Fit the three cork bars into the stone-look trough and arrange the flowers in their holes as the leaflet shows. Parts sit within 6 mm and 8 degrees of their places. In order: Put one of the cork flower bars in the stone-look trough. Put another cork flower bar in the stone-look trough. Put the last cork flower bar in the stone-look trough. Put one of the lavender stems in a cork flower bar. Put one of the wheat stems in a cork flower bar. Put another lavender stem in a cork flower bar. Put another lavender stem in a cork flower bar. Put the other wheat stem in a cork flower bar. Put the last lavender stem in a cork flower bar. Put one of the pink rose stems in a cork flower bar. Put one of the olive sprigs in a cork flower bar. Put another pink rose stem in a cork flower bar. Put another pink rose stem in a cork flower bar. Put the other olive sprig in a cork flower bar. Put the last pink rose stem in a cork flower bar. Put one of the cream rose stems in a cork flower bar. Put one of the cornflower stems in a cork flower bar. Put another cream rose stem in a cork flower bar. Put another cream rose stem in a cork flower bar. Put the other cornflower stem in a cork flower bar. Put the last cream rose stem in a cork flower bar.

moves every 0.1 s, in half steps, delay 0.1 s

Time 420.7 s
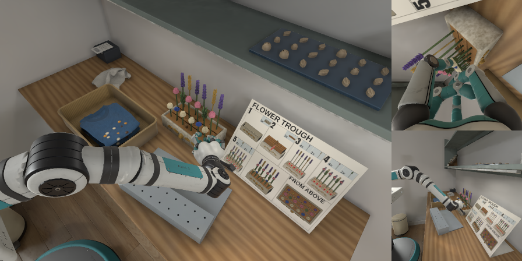C549 R514677390493535593400503491038t500475647i489503616m517523647r483523647l521507590e438596308

R475442434
R476446442
R480458459
R486470474
R492484487
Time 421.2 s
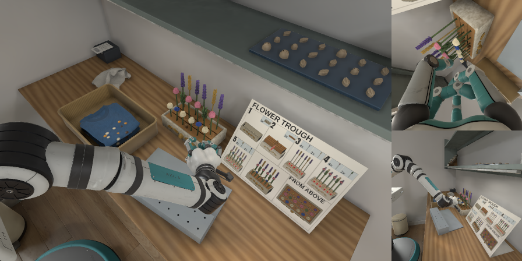C549 R508663373493535593400503492038t500475647i489503616m517523647r483523647l521507590e433578299

hold
hold
hold
hold
hold
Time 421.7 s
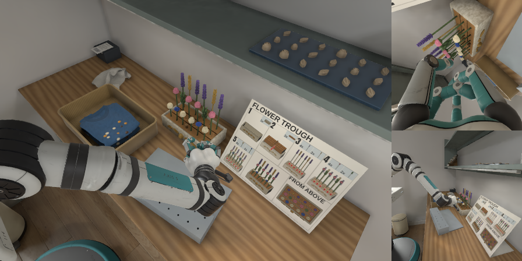C549 R508662372493535593400503491038t500475647i489503616m517523647r483523647l521507590e433577299

hold
hold
hold
hold
hold
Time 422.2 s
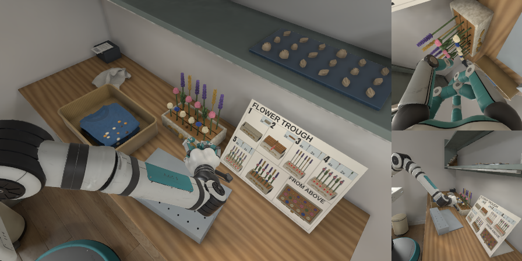C549 R508662372493535593400503491038t500475647i489503616m517523647r483523647l521507590e433577299

done
